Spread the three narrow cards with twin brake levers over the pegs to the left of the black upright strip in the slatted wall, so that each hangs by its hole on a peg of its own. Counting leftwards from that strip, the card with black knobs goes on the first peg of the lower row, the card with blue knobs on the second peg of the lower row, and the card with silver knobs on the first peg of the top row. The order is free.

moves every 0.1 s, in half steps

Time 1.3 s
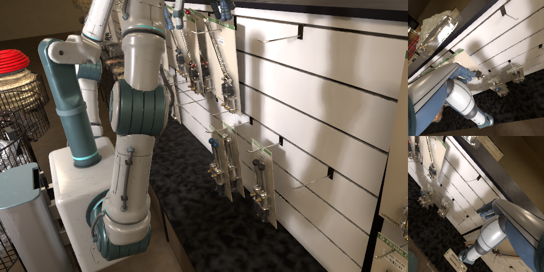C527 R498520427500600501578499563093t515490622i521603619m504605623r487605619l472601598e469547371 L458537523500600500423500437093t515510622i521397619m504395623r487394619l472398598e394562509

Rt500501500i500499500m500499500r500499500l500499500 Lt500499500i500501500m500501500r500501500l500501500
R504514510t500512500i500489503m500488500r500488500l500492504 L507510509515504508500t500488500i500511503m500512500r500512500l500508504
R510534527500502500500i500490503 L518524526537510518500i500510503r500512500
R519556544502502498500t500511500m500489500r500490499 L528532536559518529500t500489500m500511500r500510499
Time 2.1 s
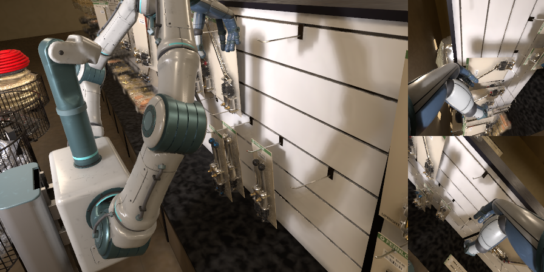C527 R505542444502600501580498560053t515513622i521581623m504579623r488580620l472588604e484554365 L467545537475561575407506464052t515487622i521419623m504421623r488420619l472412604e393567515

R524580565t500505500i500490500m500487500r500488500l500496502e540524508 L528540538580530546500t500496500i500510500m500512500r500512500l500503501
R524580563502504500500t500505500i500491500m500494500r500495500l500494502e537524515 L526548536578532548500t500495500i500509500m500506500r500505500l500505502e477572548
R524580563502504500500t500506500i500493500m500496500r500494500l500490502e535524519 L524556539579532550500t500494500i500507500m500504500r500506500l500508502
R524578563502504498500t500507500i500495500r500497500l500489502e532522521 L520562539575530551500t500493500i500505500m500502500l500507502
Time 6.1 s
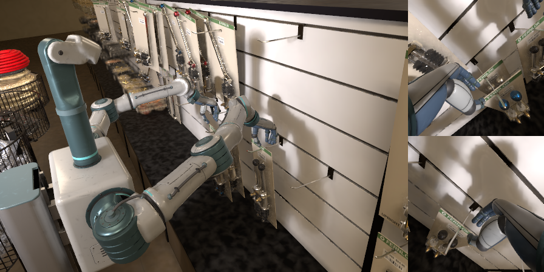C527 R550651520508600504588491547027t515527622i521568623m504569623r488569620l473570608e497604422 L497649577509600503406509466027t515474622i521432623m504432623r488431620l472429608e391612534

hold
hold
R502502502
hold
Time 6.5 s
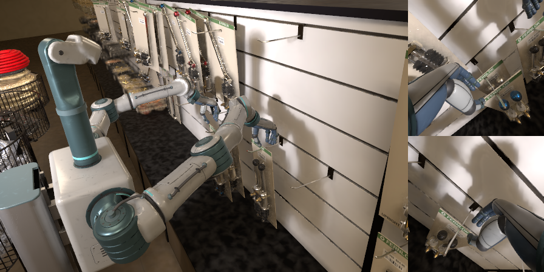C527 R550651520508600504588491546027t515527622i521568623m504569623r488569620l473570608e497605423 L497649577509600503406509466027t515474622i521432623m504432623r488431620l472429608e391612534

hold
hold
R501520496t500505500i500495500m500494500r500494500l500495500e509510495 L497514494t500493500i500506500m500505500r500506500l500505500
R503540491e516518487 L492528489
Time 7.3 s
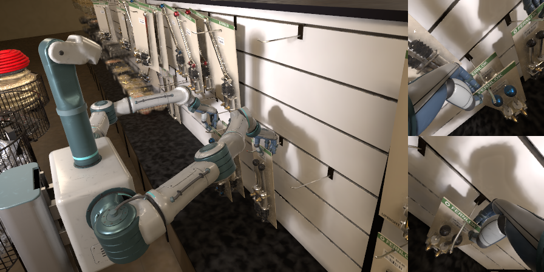C527 R551662519508600504588491547009t515535622i521559622m504558623r488558620l473562608e499609422 L497659575509600503406509466008t515463622i521441622m504441623r487442620l472438608e389614534

Rt500504500i500497499m500495500r500494500l500495500 L502516500t500495500m500505500r500506500l500505500
Rt500504500i500496499m500495500r500494500l500495500 L502506500t500495500i500501500m500505500r500505500l500506499
Rt500504500i500498499m500497500l500494499 Lt500500499i500504499m500505500l500506499
Rt500504500i500502501m500500499 Lm500504500
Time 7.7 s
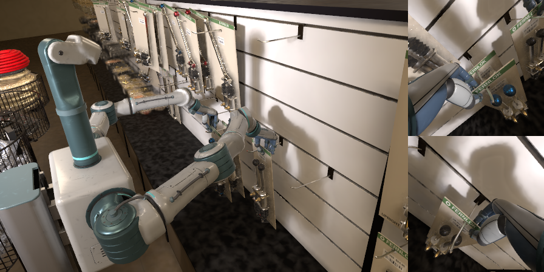C527 R551661519508600504588491547001t515539622i521557621m504554623r487552620l472555607e499609422 L497661575509600503406509466002t515462622i521443622m504446623r487447620l472445607e390614534

L500500500i500503499m500501500l500501500
Rt500499500
Ri500497499 Li500497501
Ri500496499 Li500496501l500501500
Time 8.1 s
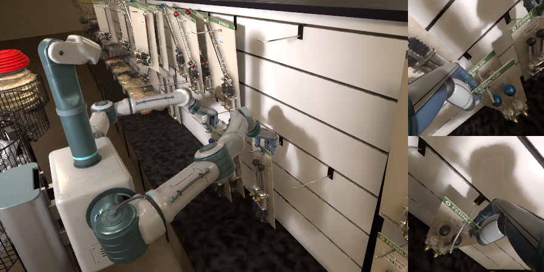C527 R551661519508600504588491547003t515538622i521557622m504555622r487552620l472553607e499609422 L497661575509600503406509466003t515463622i521443622m504447623r487448620l472446607e390614534

Lt501493498i500495501m500503499l500499500
Ri500503501 Lt503478490i500506498m500507496r500500499l500499500
Ri500498500 Lt506466480i499516494m501512494r500501499
Lt506464477i499517493m501513493r501503498
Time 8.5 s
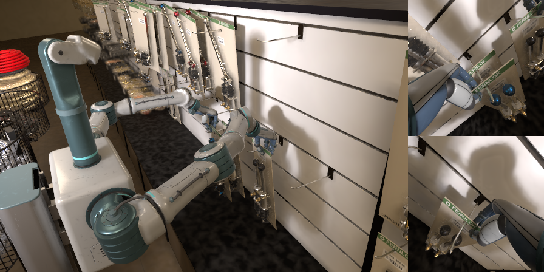C527 R551661519508600504588491547003t515538622i521556621m504555622r487552620l472553607e499609422 L496661575509600503406509466000t515458620i520446621m505447623r487447619l472445607e389614534

Rt500501500i500496499 Lm501515492r501507497l500501500
Rt501508497i500497499m500499500r500498499l500499500 Li501513495
Rt503524489i499489496m500494498r501496498 Lr501505498
Rt505535478i498481492m501490495r501494497
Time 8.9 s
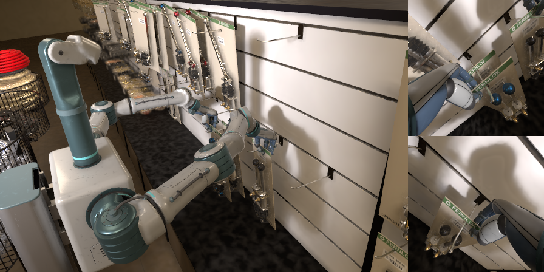C527 R551662519508600504588491547000t516541621i521555621m504553622r488551619l472553607e499609422 L496661575509600503406509466000t516458620i522445621m507447623r488449619l472446607e389614534

Rt506537475i498478490m501490494r501493497
Rt506537476i498478490m501490495r501494497l500499500
Ri497478489
R502500500
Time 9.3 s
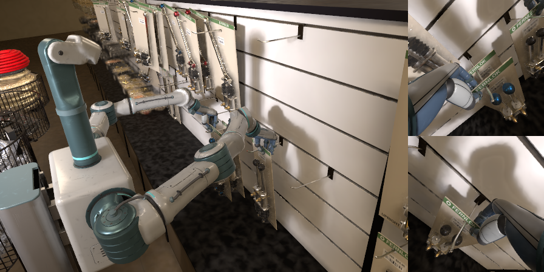C527 R551661519508600504588491547000t516542621i521554621m505553622r488551619l472552607e499609422 L496661575509600503406509466000t516458620i522445621m507447623r488449619l472446607e389614534

Rm500490495 Li498514494m499516491
R500498500
R493492497
R485486492 L500498500m501514492
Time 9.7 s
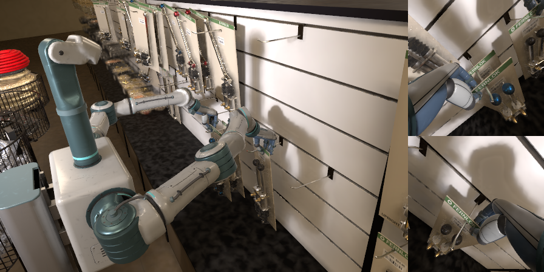C527 R550661518508600504588491547000t516542621i522555621m504553622r488550619l472552607e499609421 L497661575509600503406509466000t516458620i520445621m503448623r488449618l472446607e389614534

R472484486t505536476i498476489r500496498 L493492497
R461484482 L483484493
R454482479502500500500i498475488r500498499 L472480486t504467479i500516494m500515492r500502499
R452480477e516472473 L465476483
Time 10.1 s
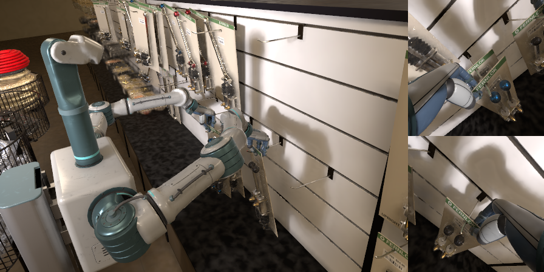C527 R542660515508600504588491546000t516542621i521555621m504552622r487549618l472552607e503602415 L493660574508600503406509466000t518457620i522443622m504448623r488452617l472446607e386614534

R456470479e512478476 L461472482t502467479i499520492m500517491l500501500
R460468480e507474481 L460466480m503515493r500501500
R458472478 L456470475
R455476471t505537475i498477490 L454478467
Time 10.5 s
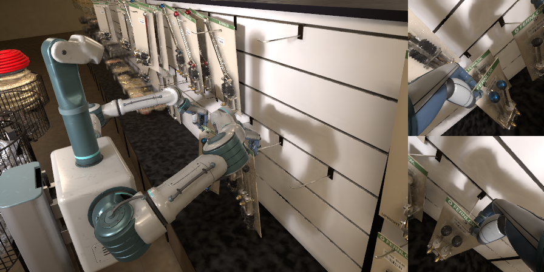C527 R533657511508600504588491546000t517543621i521556621m504552622r487549618l472552607e505597410 L484656570508600503406509466000t519455620i518442622m503451623r488453617l472447607e377615531

R466482451500498500500 L478480453500502500500t499469480i501523491m502512493r500501500
R488486433500496500500e527476439 L514490435
R518492420500494500500e535486424 L545498426500502500500
R537496413500494500500e533492414 L561500424500504500500
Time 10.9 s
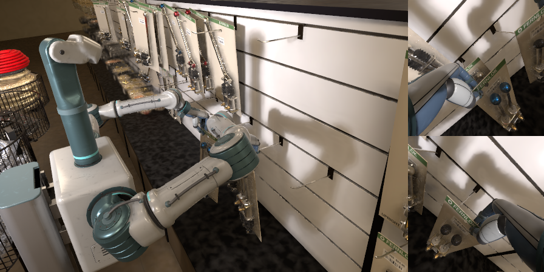C527 R533656497508600504587491549000t517543621i522555621m504553622r487550618l472551607e510591398 L489656556508600503406509467000t519456621i521443622m504449623r488453617l472447607e375615531

R542494408500494500500 L565498423t498468479i499520492m501514492r500501500
R541494411500494500500 L563498425500502500500
R539494413500494500500 L561498426500502498500
R539494411500494500500e514510409 L561500426500504498500i502522491r500499500
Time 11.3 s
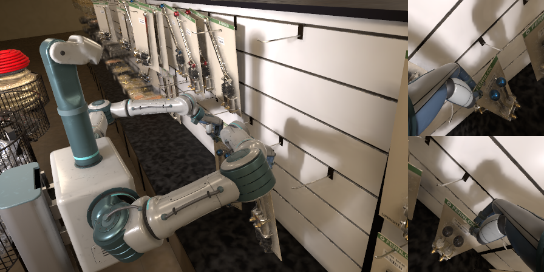C527 R542657477508600504584491553000t517543621i522555621m504552622r487549618l472551607e515590378 L503657540508600502405509469000t518456621i517443621m504450623r488454617l472447607e387613534

R539494413500494500500e510518407 L560498430t498469480i503523491
R539496413500494500500 L556498433500502500500
R537496415500494500500 L547496440502502500500t497468479i499520492m502515491r500501500
R536494419500494500500 L542494447502502498500e552496498
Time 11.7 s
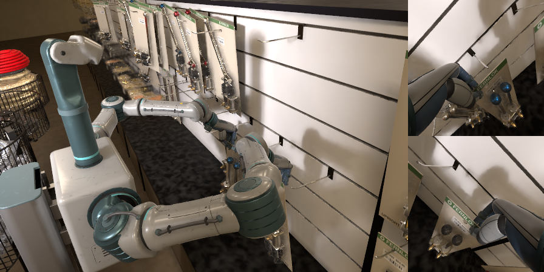C527 R551658459507600505582491557000t517543621i522555621m504553622r487550618l472551607e516594359 L516659527508600503405509471000t518457621i521444621m503449623r488453618l472447607e400610534

R529492429502496500500 L534494458500502498500
R525492439500496500500i498478490r501496498 L524496470
R521494450 L509492482t496468479r500499500
R515494463500498498500 L499492494
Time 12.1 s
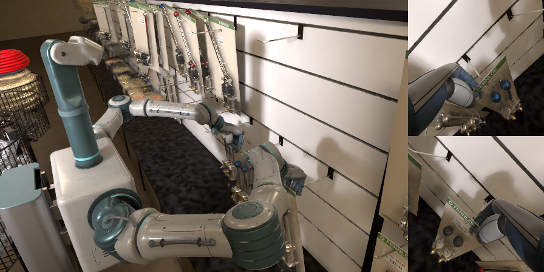C527 R557659446507600505580492559000t517543621i520556621m504552622r488548617l472551607e513597346 L521659521508600502404509472000t518457621i521444621m503449624r488453618l472447607e407610534

R505490481i499476490r501499500 Lt495468478i499519492r500501500
Lt495468479m502516490r501503499
R496492499
Li502522491r500499500
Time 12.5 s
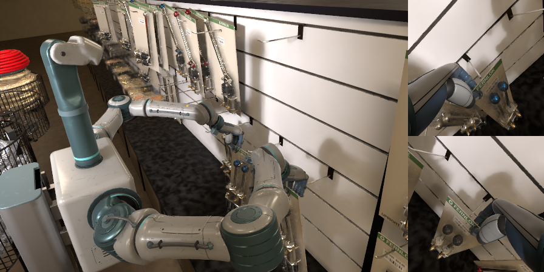C527 R557658445507600505580491560000t517543621i521556621m504552622r488549618l472551607e513598344 L521660521508600502404509472000t517456621i517443621m504450623r489455617l472447607e407610534

hold
R495492497502500500500r500497499
Lt495469480r500501499
hold
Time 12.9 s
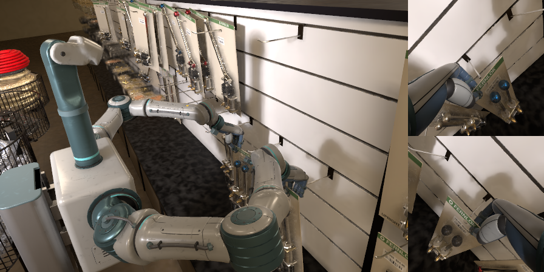C527 R557658445507600505580491560000t517543621i521556621m504552622r488549618l472551607e512598343 L521659521509600502404509472000t517456621i519443621m504449623r488454617l472447607e407610534

hold
hold
R494488499 L494490499
R491486497
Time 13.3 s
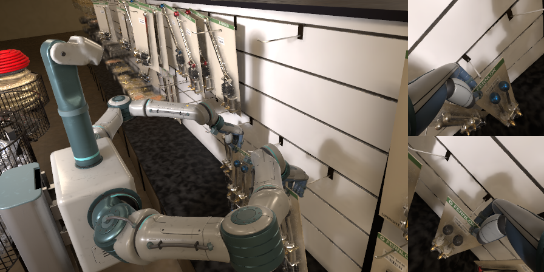C527 R557658445507600505580491560000t517543621i521556621m504552622r488549618l472551607e512598343 L520659521509600502404509472000t517456621i519443621m504449623r488454617l472447607e407610534

L493488497
hold
hold
hold
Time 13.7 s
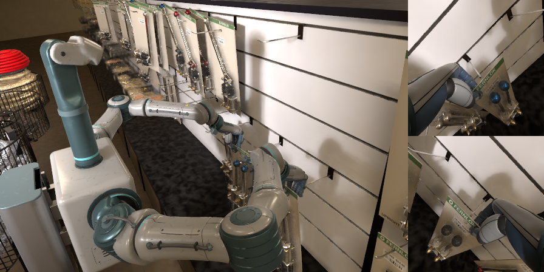C527 R557658445507600505580491560000t517543621i521556621m504552622r488549618l472551607e512598343 L520659521509600502404509472000t517456621i519443621m504449623r488454617l472447607e407610534

R513492506 L510482502
R528492512 L522474509
R526492512 L524478508
R519494507 L517490507
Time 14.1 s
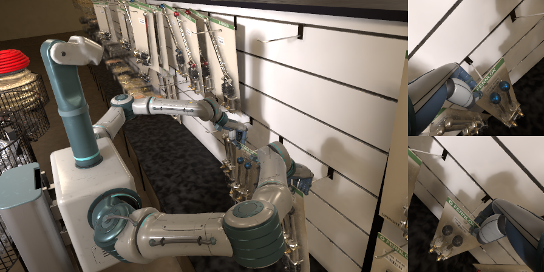C527 R562658447507600505580491560000t517543621i521556621m504552622r488549618l472551607e513598346 L525657523508600502404509472000t517456621i519443621m504449623r488454617l472447607e411609533

R513494506e507510509 L513494506
R511496504e507510509 L511496504e514506498
R511498504e503500508 L511498504
R511498504 L509498505t494468479
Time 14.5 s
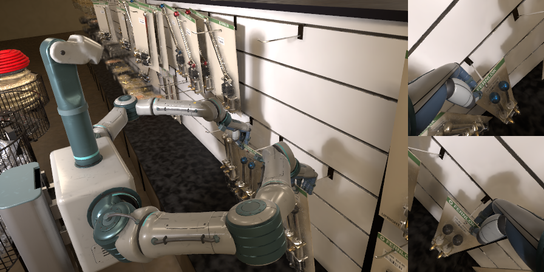C527 R566659449507600505580491560000t517543621i521556621m504552622r488549618l472551607e515599349 L528658525508600502404509472000t517457621i519444621m504449623r488454617l472447607e414610533

R504494501 L504494501
hold
hold
hold
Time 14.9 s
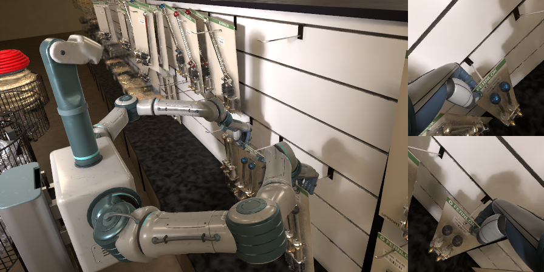C527 R566660449507600505580491560000t517543621i521556621m504552622r488549618l472551607e515599349 L529658525508600502404509472000t516457621i519443621m504449623r488453617l472447607e415610533

hold
hold
hold
Rt504536475i499477490r500496498
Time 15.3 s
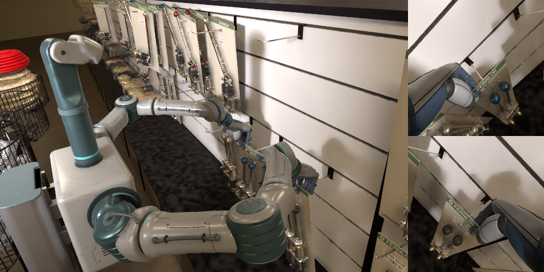C527 R566660449507600505580491560000t517543621i521556621m504552622r488549618l472551607e515599349 L529659525508600502404509472000t516457621i519443621m504449623r488453617l472447607e415610533

L497488496
hold
hold
hold
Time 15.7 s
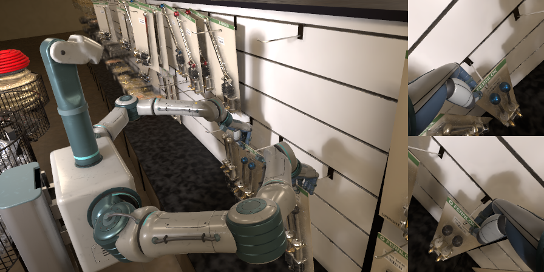C527 R566660449507600505580491560000t517543621i521556621m504552622r487548618l472551607e515599349 L529658525508600502404509472000t516457621i519443621m504449623r488453617l472447607e415610533

R507494503 L507494503500502500500
R520498509 L518496509500504500500
R528498514 L524496512502508500500
R530496513 L524492512502510498500i501519492
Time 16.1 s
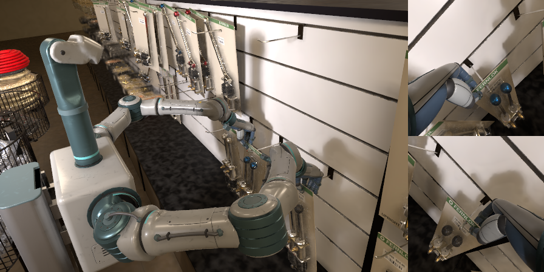C527 R572661451507600505580491560000t517543621i521556621m504552622r487548618l472551607e516599353 L534659527508600502403508476000t516457621i519444621m504449623r488452618l472447607e418610532

R528494512 L522492509500512498500
R524496510 L520490509500514498500i501521491
R518500509502500500500 L520492511502512498500
R509504505 L520496509502510498500
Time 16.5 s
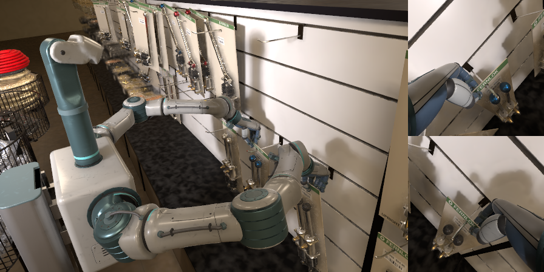C527 R577662454507600506580491560000t517543621i521555621m504552622r487548618l472551607e518600358 L539660530509600501401509486000t516457621i521444621m504448623r488452618l472447607e423611530

R502502500 L513502506500508500500i499519492
R497502496 L507504503i499518493
L502502502i498516494
Lt496466478i496511496r501505498
